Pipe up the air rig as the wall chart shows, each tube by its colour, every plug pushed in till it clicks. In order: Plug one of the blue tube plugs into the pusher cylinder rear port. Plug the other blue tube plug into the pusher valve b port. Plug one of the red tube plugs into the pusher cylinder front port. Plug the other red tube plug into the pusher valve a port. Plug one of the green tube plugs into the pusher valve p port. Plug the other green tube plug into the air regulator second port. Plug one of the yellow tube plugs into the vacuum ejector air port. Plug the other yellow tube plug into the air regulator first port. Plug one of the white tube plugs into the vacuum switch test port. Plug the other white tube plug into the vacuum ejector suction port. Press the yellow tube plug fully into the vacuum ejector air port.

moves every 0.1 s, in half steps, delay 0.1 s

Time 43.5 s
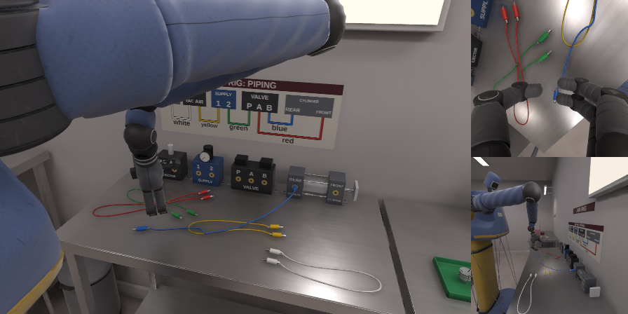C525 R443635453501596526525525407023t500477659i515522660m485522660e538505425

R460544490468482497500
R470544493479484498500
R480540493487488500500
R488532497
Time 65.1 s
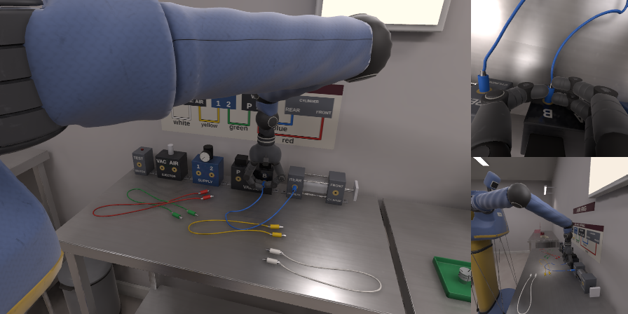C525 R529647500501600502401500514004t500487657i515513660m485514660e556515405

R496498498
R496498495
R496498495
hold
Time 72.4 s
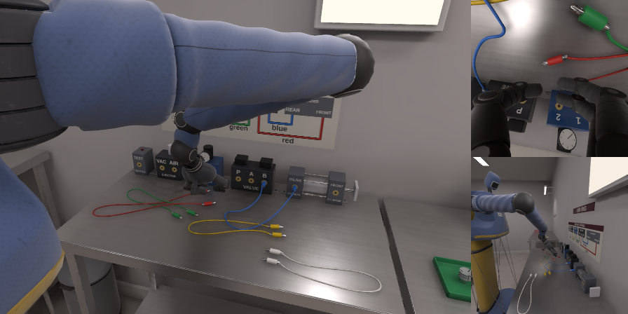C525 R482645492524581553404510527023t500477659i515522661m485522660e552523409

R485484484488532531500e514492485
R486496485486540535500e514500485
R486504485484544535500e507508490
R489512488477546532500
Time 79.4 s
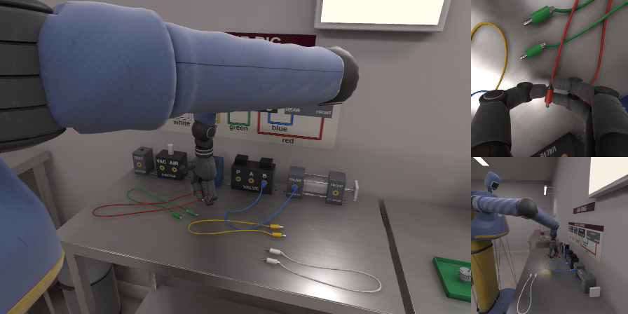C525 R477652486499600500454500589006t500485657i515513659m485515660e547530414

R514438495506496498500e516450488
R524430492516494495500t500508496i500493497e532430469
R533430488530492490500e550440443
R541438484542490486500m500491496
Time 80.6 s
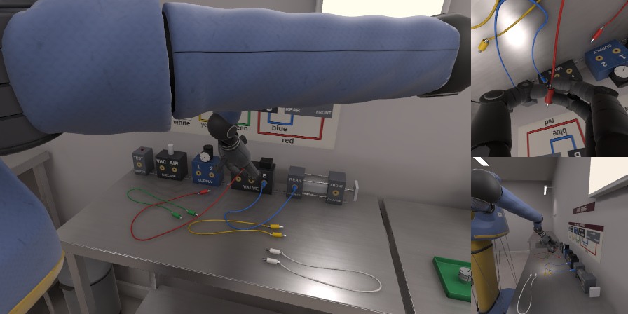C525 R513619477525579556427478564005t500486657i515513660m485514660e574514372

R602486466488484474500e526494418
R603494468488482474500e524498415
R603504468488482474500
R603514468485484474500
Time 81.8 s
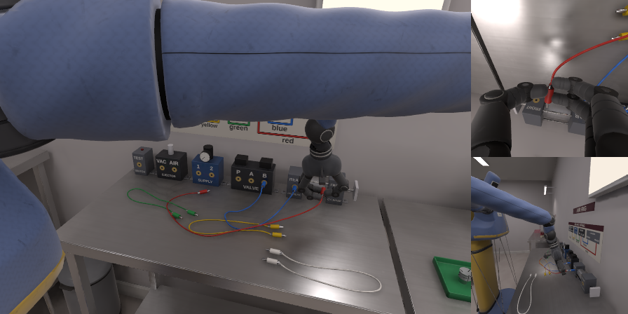C525 R575634464519596522404513527005t500486657i515513660m485514660e582511346

R550538520469492526500
R542536526479494516500
R534532529490496507500
R524520529
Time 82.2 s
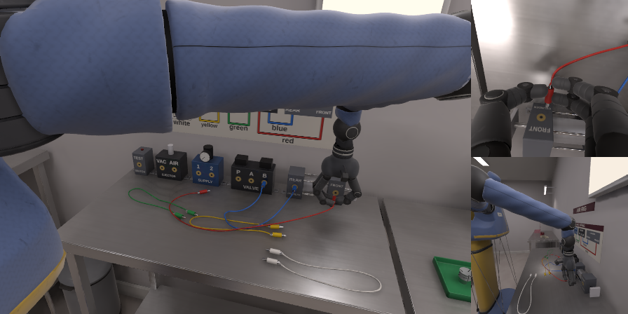C525 R585644469501600503402500519005t500486657i515513660m485514660e577513365

R515512524
R508504517
R503498510
R499496506
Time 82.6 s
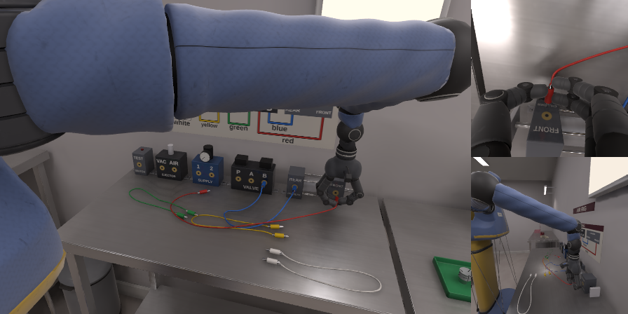C525 R589647474501600503402500519005t500486657i515513660m485514660e574515373

R497498502500498500500
hold
R499496498
hold
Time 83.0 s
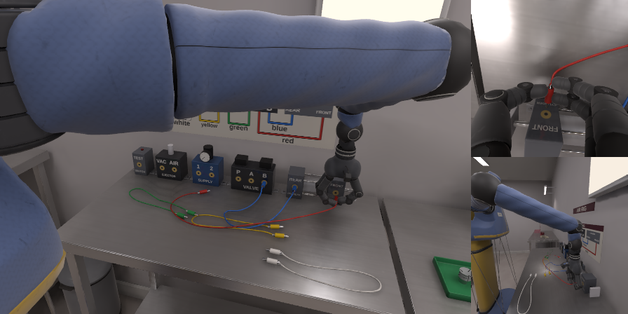C525 R589647475501600503402500518005t500486657i515513660m485514660e573515374

hold
hold
hold
hold
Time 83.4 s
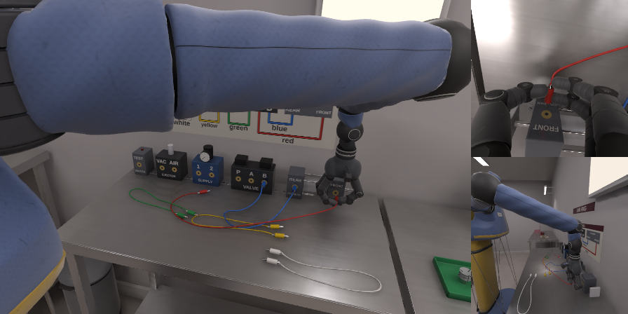C525 R589647475501600503402500518005t500486657i515513660m485514660e573515374

R496494498
hold
hold
hold
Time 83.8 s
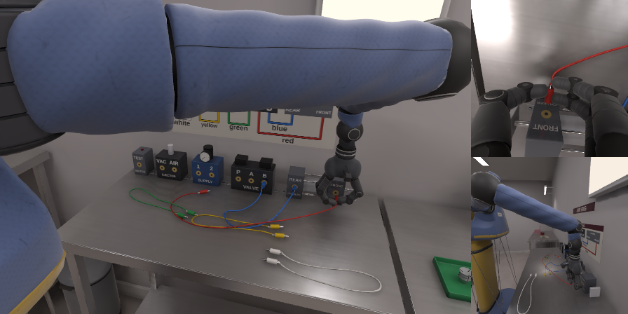C525 R589647475501600503402500518005t500486657i515513660m485514660e573515374

hold
R500496507498498501500t500510495i500491495m500490495
R501496514497496500500t500512493i500490494m500488494
R499496516
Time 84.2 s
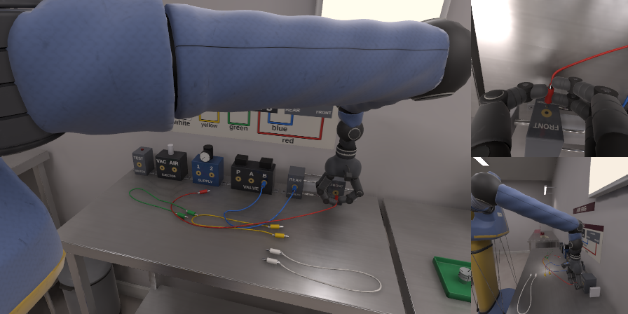C525 R589647476500600502401500517004t500486657i515513660m485514660e573515375

R500496513
R500496507i500489494
R501496504
R502494506
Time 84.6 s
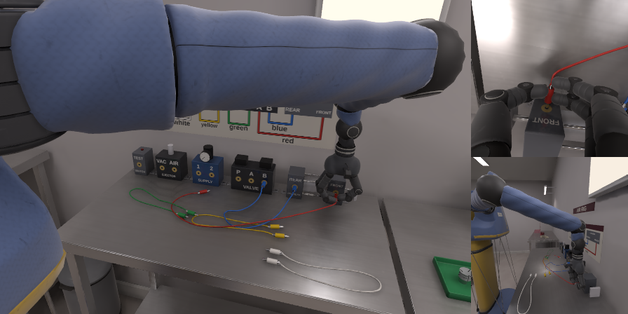C525 R590647479501600501401500516004t500487657i515512660m485514660e571516379

R500494507
R499496508
R498496511
R498496511
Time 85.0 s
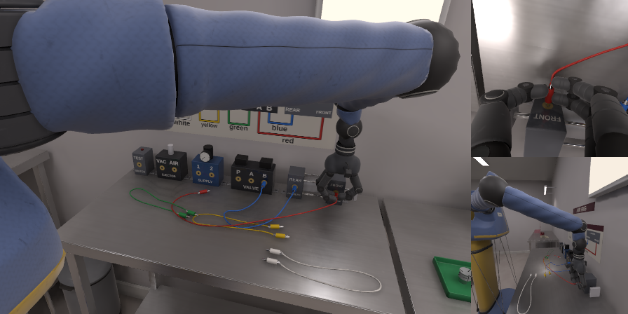C525 R591647480501600501401501516004t500487657i515512660m485514660e570516381

R500496513
R501496512
R501496514
R500496517
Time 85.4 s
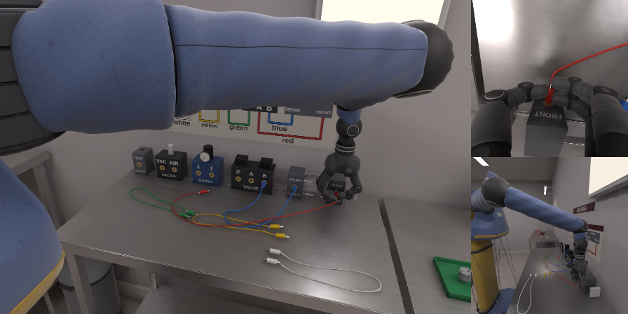C525 R591647482501600501401501516004t500487657i515512660m485514660e569517383

R500496517
R500496507
R497494500
R496494495e498496507
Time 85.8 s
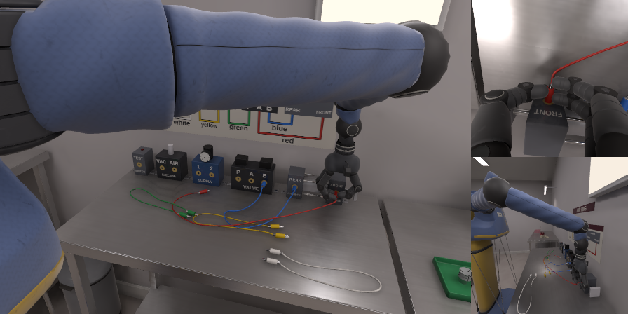C525 R591647483501600502401501516004t500487657i515512660m485514660e569517384

R495494494e498498507
R495494494
hold
hold
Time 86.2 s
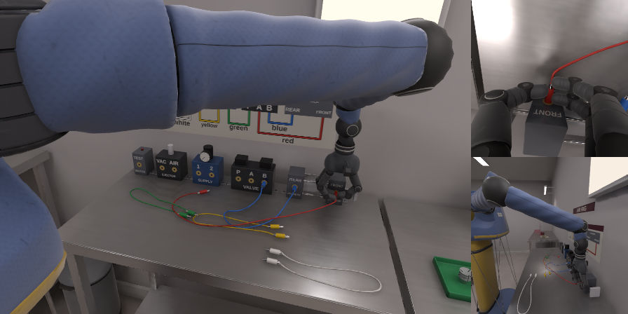C525 R591647483501600502401501516004t500487657i515512660m485514660e569516383

hold
Rt500510494i500491495m500489495
Rt500502497i500498497m500497497
Rt500493501i500507499m500505499
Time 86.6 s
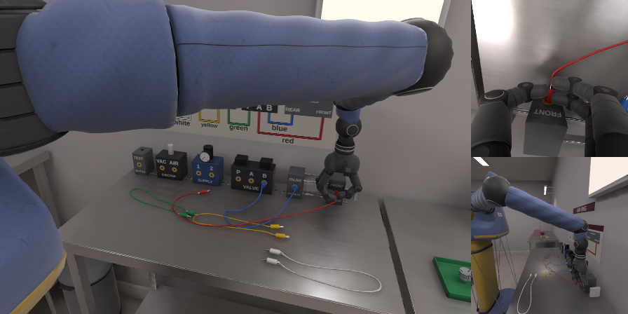C525 R591647483501600502401500516004t500486657i515512660m485514660e569516383

Rt500490502i500509500m500508500
Rt500490502i500509500m500508500
Rt500495501i500505501m500505501
Rt500499500
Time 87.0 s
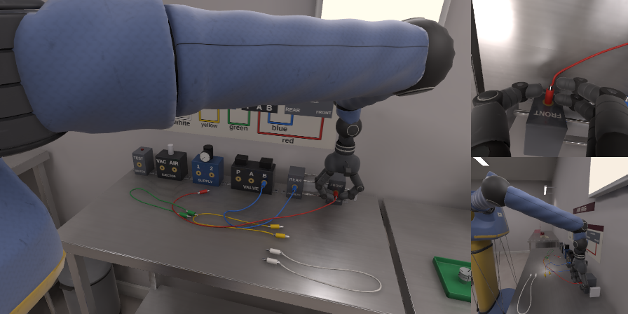C525 R591647482501600502401501516022t500477659i515521660m485521660e570516382

hold
R495492496i500499500
R494480495
R487464490m500499500
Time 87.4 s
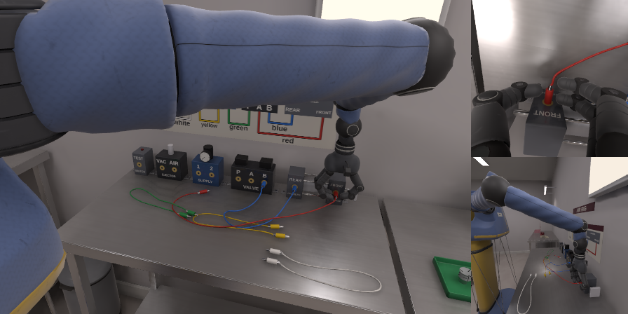C525 R591646482501600502401501516023t500477659i515522660m485522660e570515382

R474448485
R455442483503498498500
R440440480508494491500
R430448480518490484500
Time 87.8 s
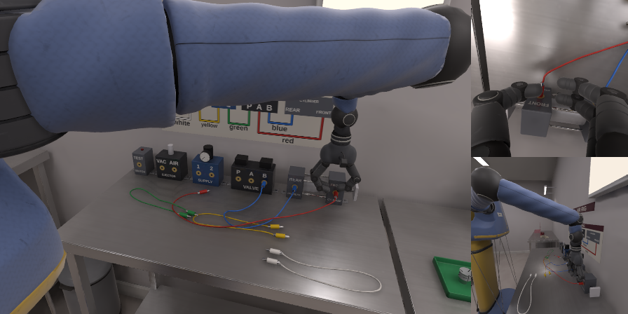C525 R584636479503600504401502515022t500477659i515521660m485521660e573511376

R428456484530488473500
R428464484538488467500e530520410
R428468487539488466500e525528419
R424474489538486467500e513522438
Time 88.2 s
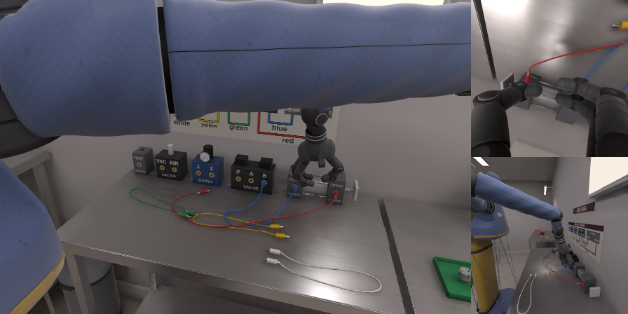C525 R569627476523593527403521509022t500477659i515521660m485521660e579509358

R416476495537484470500e511514454
R406478495526480475500
R398476496512478483500
R390480502501474492500
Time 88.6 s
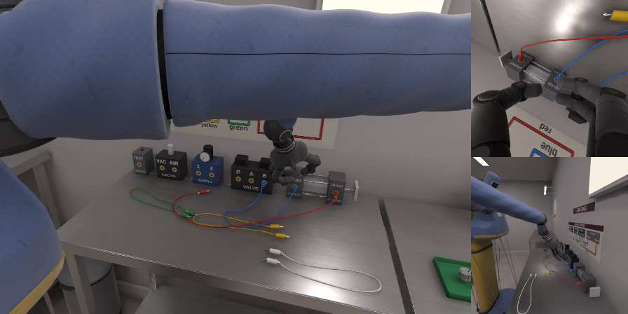C525 R551621476536579550408540504022t500477659i515521660m485521660e581512349

R388484506495474494500e489492548
R387488509494474495500e487492560
R388490514494472495500e483494560
R390496513492470493500e481498564
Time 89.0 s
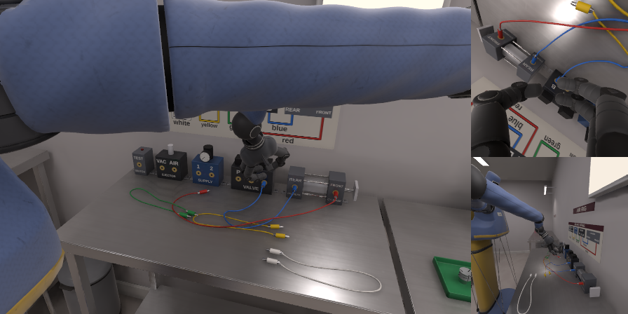C525 R527619478530578555412544485022t500477659i515521660m485521660e578511360

R391496514495470494500e478496564
R390502513495472494500e476504568
R391504514495472494500e471504569
R390508517497472492500e467504572
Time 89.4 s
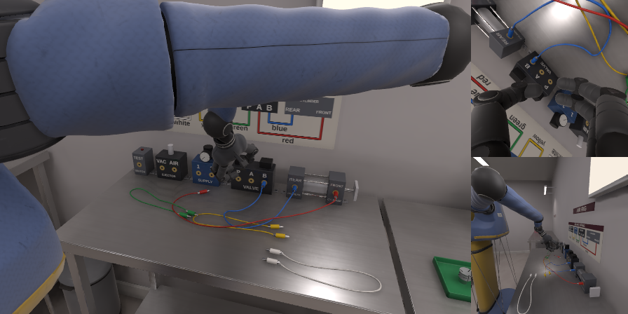C525 R503618481521579557420548464022t500477659i515521660m485521660e572511376

R389518515497470492500e466518568
R390516517498470494500e465516564
R392520516498472494500e462520566
R394524515496474495500e457520567
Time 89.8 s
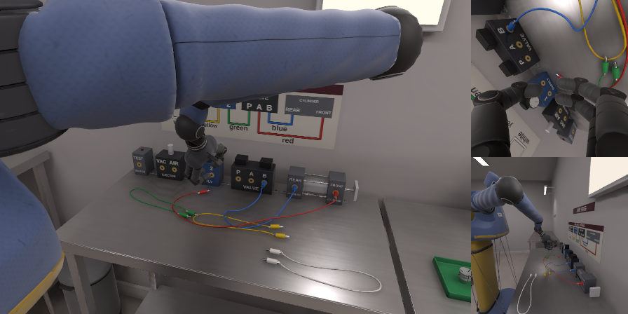C525 R479623485513580559433551446022t500477659i515521660m485521660e563512394

R395530513490476497500e451520569
R404534512480478500500e450510570
R417532512464480502500
R428532511453482500500
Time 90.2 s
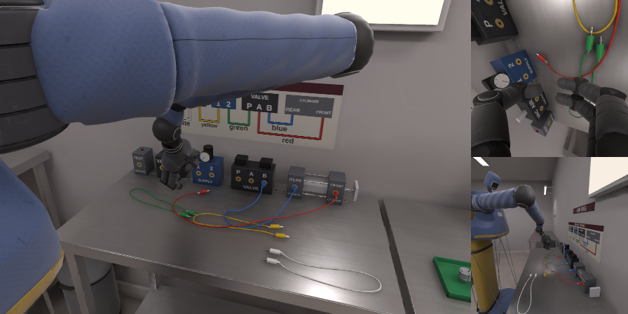C525 R457631489505586551444545430022t500477659i515521660m485521660e551514412

R437532509448486501500
R444536509448488501500e417488577
R449538508453490500500e415492573
R456538508463492500500e423512560
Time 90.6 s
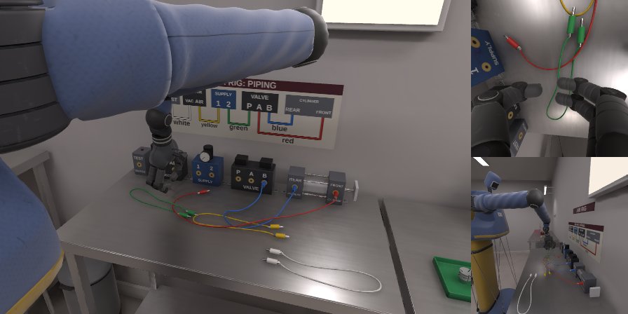C525 R444639490500599517453515413022t500477659i515521660m485521660e534512429

R467542502474492499500
R476540501486494498500
R484534499494496499500
R492524499
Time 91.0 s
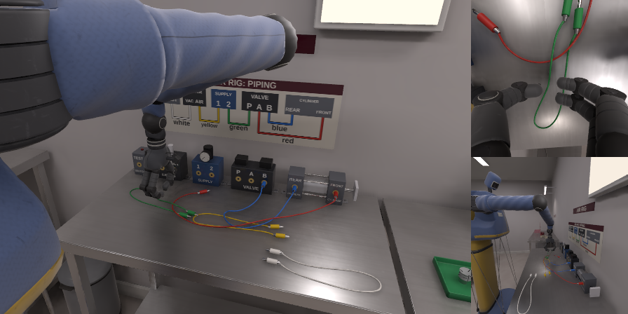C525 R437649491500600500458500409022t500477659i515521660m485521660e520516439

R496514498
R496506498
hold
R497500500
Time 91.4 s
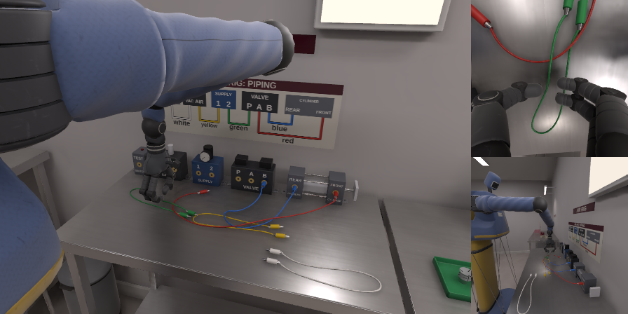C525 R437652491500600500458500409022t500477659i515521660m485521660e518519440

hold
hold
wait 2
R497508500
R498518501
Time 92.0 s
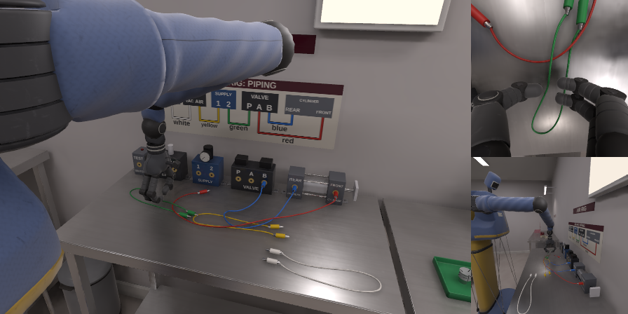C525 R437653491500600500458500409022t500477659i515521660m485521660e518519440

R498522501
R498518501
R497512500
R498508497
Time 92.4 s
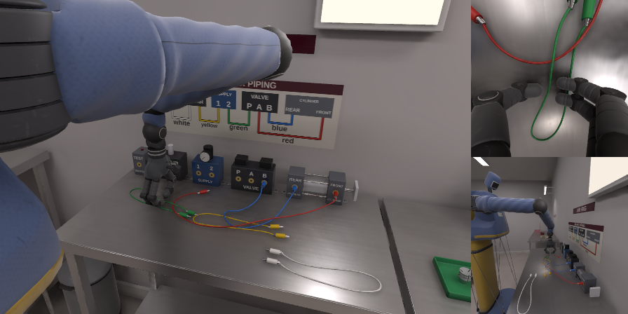C525 R437657492500600500458500409022t500477659i515521660m485521660e517523440

R498504497
Rm500501500
R499504498i500501500
hold
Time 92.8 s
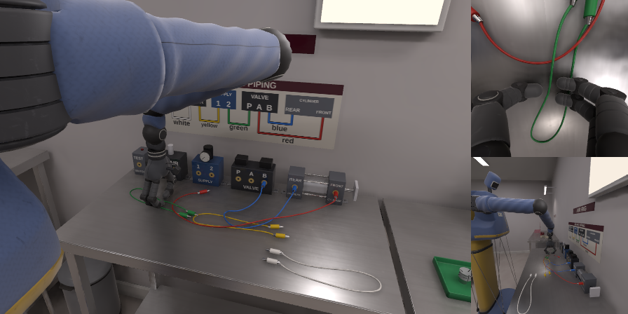C525 R437658492500600500458500409022t500477658i515522659m485522659e517523440

Ri500501501m500501501
hold
Rt500503501i500497501m500497501
Rt500504501i500496501m500496501
hold
Rt500503500i500495500m500495500
Rt500503500i500495500m500495500
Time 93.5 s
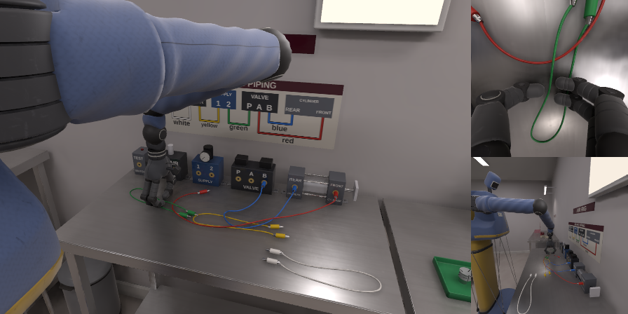C525 R437658492500600500458500409015t500481658i515519660m485518660e517523440

Ri500495500m500495500
Rt500503501i500496501m500496501
Rt500503501i500496501m500496501
Rt500503501i500496501m500496501
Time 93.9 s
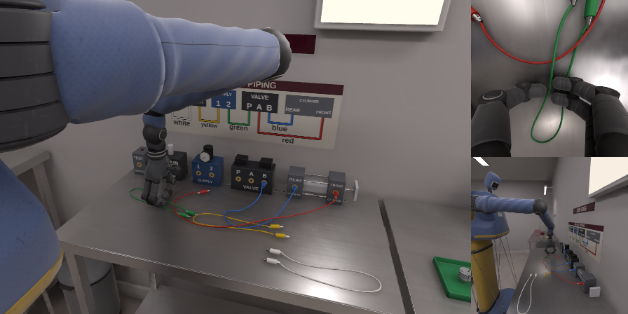C525 R437658492500600500458500409007t500484658i515514660m485513660e517523440

Rt500504500i500495500m500495500
Rt500504500i500495500m500495500
Rt500504500i500495500m500495500
Rt500504500i500495500m500495500
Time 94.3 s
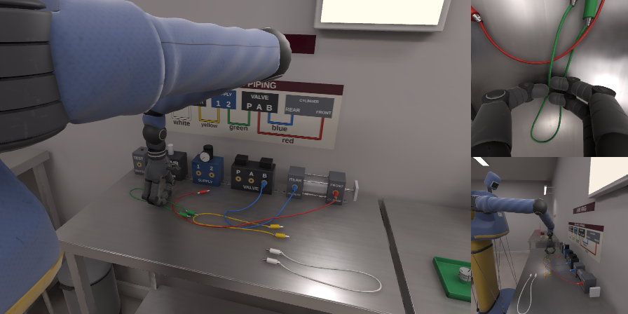C525 R437658492500600500458500409000t500488658i515509660m485508660e517523440

Rt500504500i500495500m500495500
Rt500504500i500495500
Rt500501499i500499499m500499499
Rt500504497i500496498m500497498
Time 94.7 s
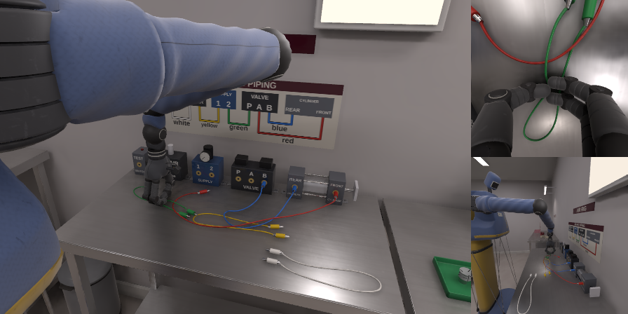C525 R437658492500600500458500409000t500490659i515506661m485505660e517523440

Rt500507496i500494497m500494497
Rt500508496i500493497m500494497
Rm500494497
R499502496
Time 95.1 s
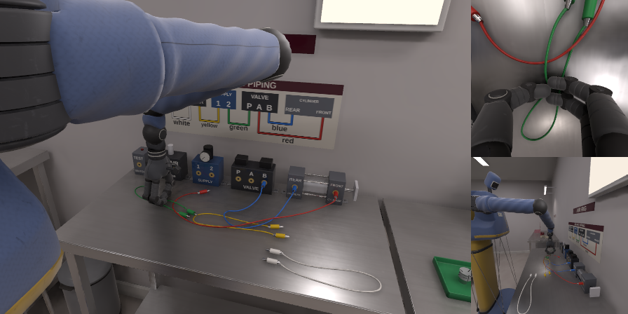C525 R437658492500600500458500409000t500491659i515506660m485505660e517523440

R499492496
R501478494
R500462493
R498448491e508468497
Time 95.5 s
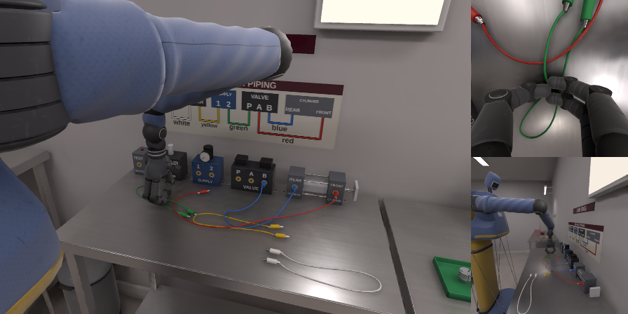C525 R437656491500600500458500409000t500491659i515506660m485504660e518522440

R496438488506494501500e517458492
R495430484512488499500
R495428476519484498500
R490422477527482500500
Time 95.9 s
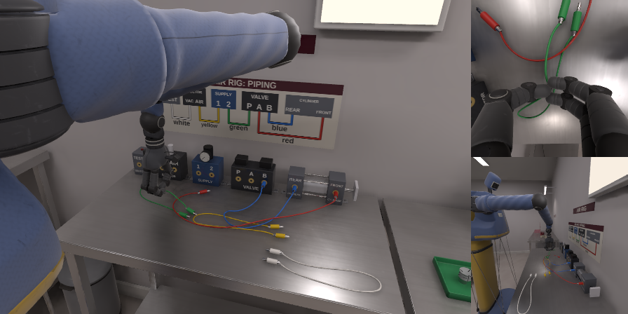C525 R437644489500600505462504408000t500491659i515506660m485504660e522513437

R486430471529480498500
R479434466529480498500
R470446460528478497500e516470485
R457460455522476496500
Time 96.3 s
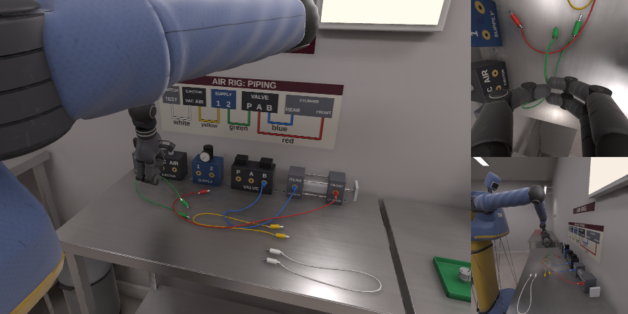C525 R434628484499597526476525406000t500491659i515506660m485504660e530504432

R443482453514474495500
R437504452506472495500
R435520456501472494500
R437530459498472494500e458522531
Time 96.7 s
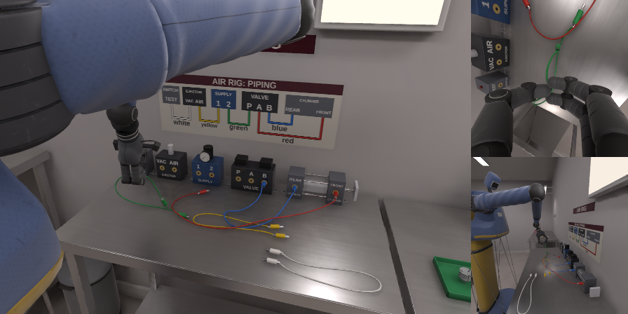C525 R423624474496593537496536407000t500491659i515506660m485504660e525502435

R440538463492472493500e456522531
R442542466487474492500
R444544469478476491500
R447544472473476490500
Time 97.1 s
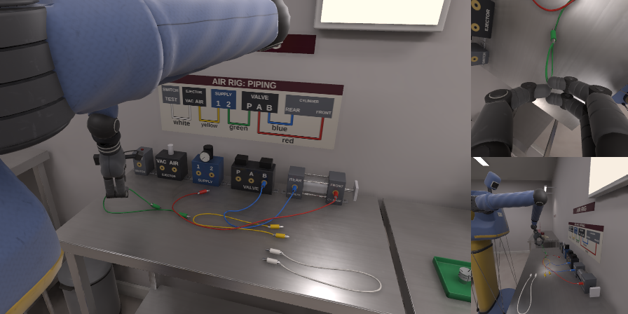C525 R410632466494595531517531406000t500491659i515506660m485504660e513506443

R449546475471478492500
R450548477473480490500
R454550479476484491500
R460550480482486493500
